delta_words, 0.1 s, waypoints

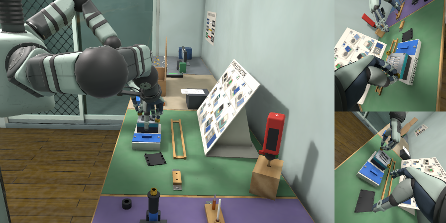R -39 365 842, 0 100 1, 26 -1 97, 81, tips 13 -10 103, 20 90 104, 5 90 105, -8 34 55. L -99 399 1040, 0 100 0, -84 0 55, 5, tips 13 -31 104, 20 -48 106, 6 -51 107, -8 -34 55. Base. Camera 495, 1 36 93, 100 -3 0

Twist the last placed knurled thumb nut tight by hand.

R down 1 away 1 tipaway 0t500500500i500501499m500500500r500500500 L down 18 away 2 ccw 3 close 1t500500500i500500500m500504498r500500500 B500500500
